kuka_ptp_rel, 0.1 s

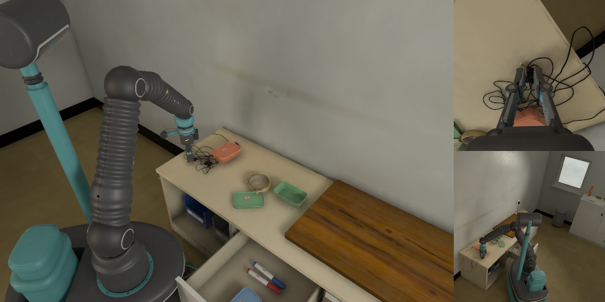R joints -69 27 108 0 45 65, 245 493 427, 0 0 -100, -7 100 0, 14. Torso joints 89. Camera 399 -596 1282, 0 79 -61, 100 -4 -4

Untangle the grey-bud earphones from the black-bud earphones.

; hold
